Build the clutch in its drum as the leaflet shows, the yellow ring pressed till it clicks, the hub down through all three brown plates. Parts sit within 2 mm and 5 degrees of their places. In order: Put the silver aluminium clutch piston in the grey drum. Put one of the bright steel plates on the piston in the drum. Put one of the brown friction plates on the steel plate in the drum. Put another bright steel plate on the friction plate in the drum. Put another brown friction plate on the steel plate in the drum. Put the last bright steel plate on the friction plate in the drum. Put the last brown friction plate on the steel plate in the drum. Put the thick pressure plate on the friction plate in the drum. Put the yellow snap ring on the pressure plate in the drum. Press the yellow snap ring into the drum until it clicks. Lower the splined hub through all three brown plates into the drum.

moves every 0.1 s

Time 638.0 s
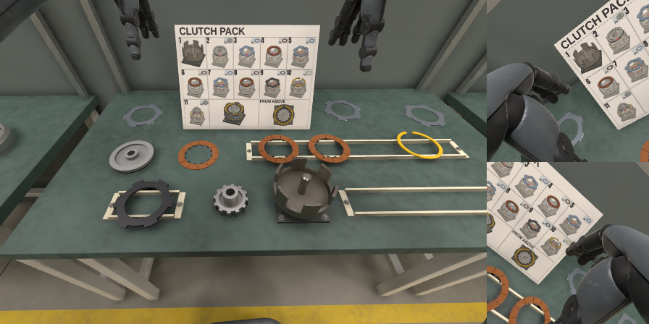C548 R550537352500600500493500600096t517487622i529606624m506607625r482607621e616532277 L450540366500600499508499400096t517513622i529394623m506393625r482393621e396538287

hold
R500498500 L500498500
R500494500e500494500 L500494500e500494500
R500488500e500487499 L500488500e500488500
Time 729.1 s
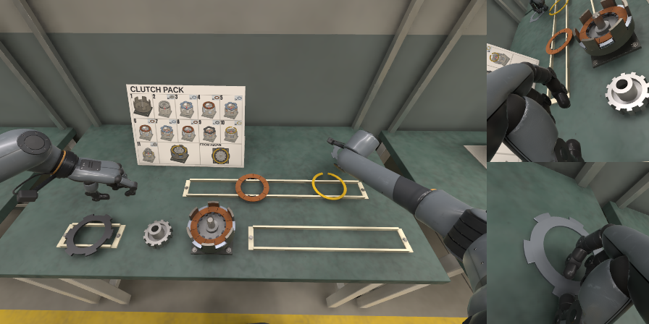C548 R606660390499600501565500576008t517529608i525562609m506544575r487541567e604589284 L414626331500600500406500466023t518481608i526426609m506456574r487459567e373555242

Rt501511495i499489493m500500497r500500497
Rt503517492i499482489
Rt503520491i499480488m500500497r500500497
Rt503521490m500500497r500500497
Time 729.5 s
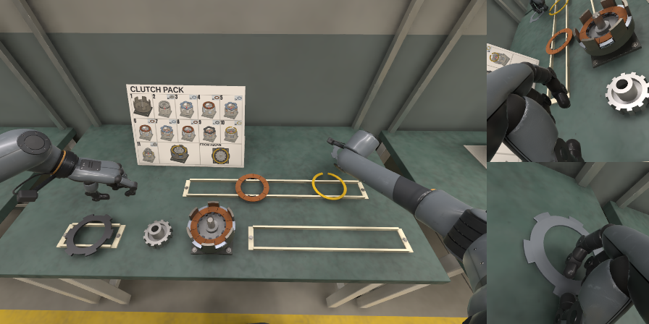C548 R606660390499600501565500576008t517529607i525562609m506544572r487541564e604589284 L414626331500600500406500466023t518481608i526426609m506456574r487459567e373555242

Ri498479487m500500497r500500497
Rm500500497r500500497
Rt504521490m500500497r500500497
hold
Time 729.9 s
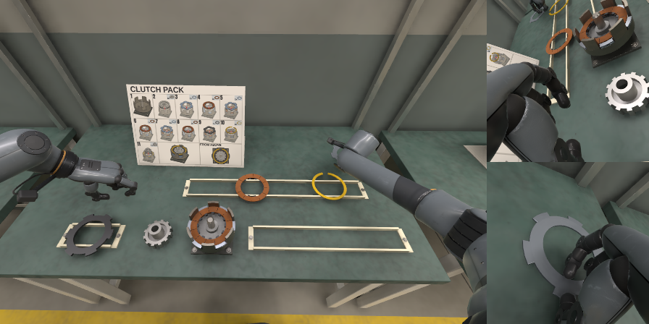C548 R606660390499600501565500576008t517529608i525561609m506544568r487541560e604589284 L414626331500600500406500466023t518481608i526426609m506456574r487459567e373555242

R500502499m500500497r500501497
R500496499e504494500
R501487499m500500497
R501479500t504521489r500501499
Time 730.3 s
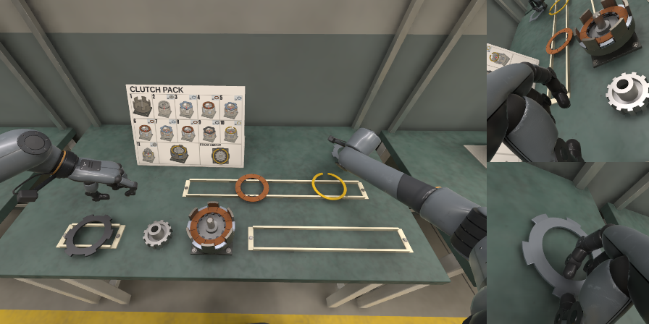C548 R606656390499600500565500576007t516529608i525561610m506544565r487542557e605587283 L414626331500600500406500466023t518481608i526426609m506456574r487459567e373555242

R500478500
R499485500
hold
hold
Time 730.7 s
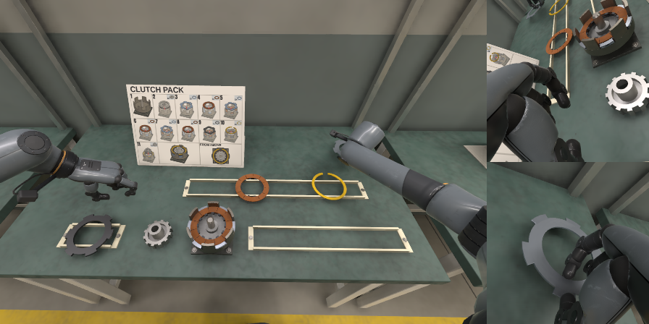C548 R606652390499600500565500576007t516529608i525561610m506544564r486542557e607585283 L414626331500600500406500466023t518481608i526426609m506456574r487459567e373555242

R501500500
L500500500
hold
hold
R500499499
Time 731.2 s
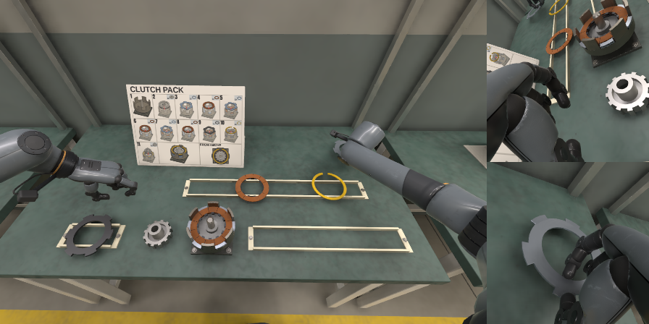C548 R606652390499600500565500576007t516529608i525561610m506544564r486542557e607585283 L414626331500600500406500466023t518481608i526426609m506456574r487459567e373556242

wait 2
R500499500
hold
R496498497501499500500
R490495492501497500500
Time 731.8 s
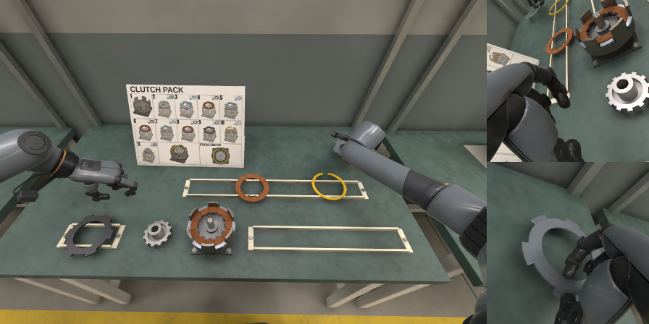C548 R605651389499600500564500577007t516529608i525561610m506544564r486542557e607585282 L414626331500600500406500466023t518481608i526426609m506456574r487459567e373556242

R482492486501494500500
R474489481502492500500
R466487476503490500500
R461486472503488500500e516491481
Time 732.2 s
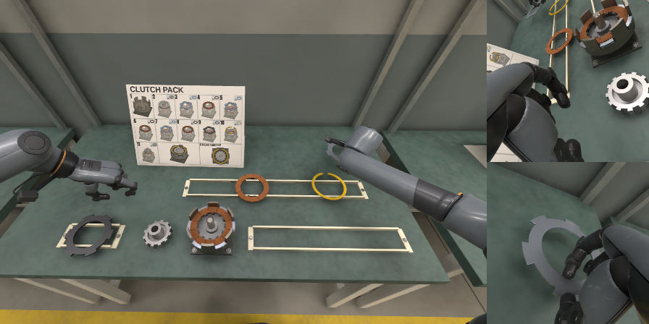C548 R594647382499600503555498583007t516529608i525561610m506544564r486542557e613583275 L414626331500600500406500466023t518481608i526426609m506456574r487459567e373556242

R457487469502487500500i499479484m500501499
R455490468502488501500
R455492467502489501500
R455493467502489501500
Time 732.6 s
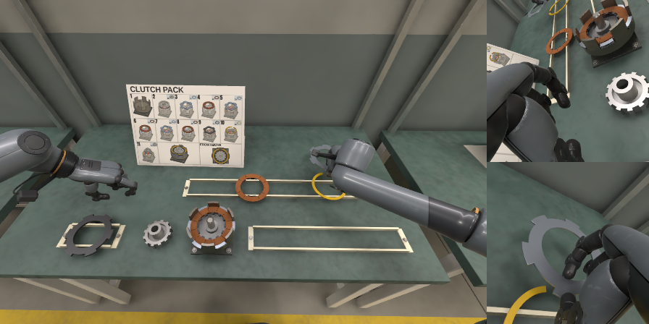C548 R575643368498600507540495592008t516529608i525561610m506545563r486542557e617581268 L414626331500600500406500466023t518481608i526426609m506456574r487459567e373556242

R454494468502489501500e503501492
R454495468502490500500e501503495
R454494468502490500500
R455494468502490501500
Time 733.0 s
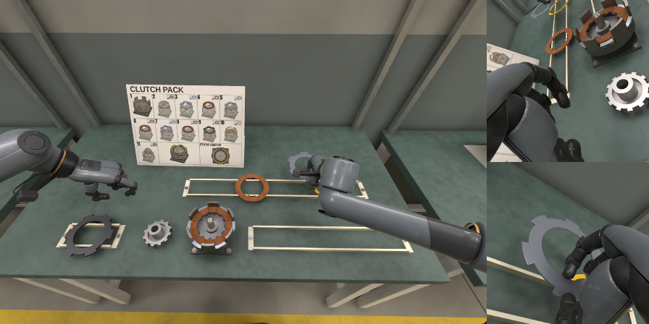C548 R555640355497599510525491596008t516529608i525561610m506545563r486542557e618583265 L414626331500600500406500466023t518481608i526426609m506456574r487459567e373555242

R455495467502490501500
R455495467502489501500
R455494468502489500500e491513504
R454494468502490500500e489514507
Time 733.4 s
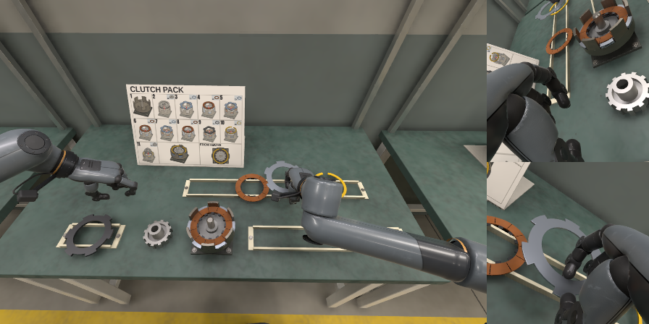C548 R536638341495599512509489599008t516529608i525561610m506545563r486542557e615589265 L414626331500600500406500466023t518481608i526426609m506456574r487459567e373555242

R454494469502490501500
R455495468502490501500t505520490
R455494467502489501500
R456494468502490500500e478519510
